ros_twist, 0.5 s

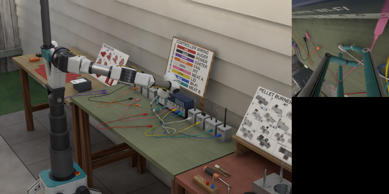R 602 -280 31, -13 48 -87, -40 -83 -40, 46, tips 0 53 154, 15 9 199, -16 9 199. Base. Camera -836 -2693 1330, 45 80 -40, 87 -50 0

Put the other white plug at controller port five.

twist: {linear: {x: -0.003, y: 0.004, z: -0.015}, angular: {x: 0.00, y: 0.00, z: 0.00}}
gripper: {position: 0.046}
thumb: {thumb_x: 0.000, thumb_y: 0.000, thumb_z: 0.000}
index: {index_x: 0.000, index_y: 0.000, index_z: 0.000}
middle: {middle_x: 0.000, middle_y: 0.000, middle_z: 0.000}
cmd_vel: {linear: {x: 0.000, y: 0.000}, angular: {z: 0.000}}
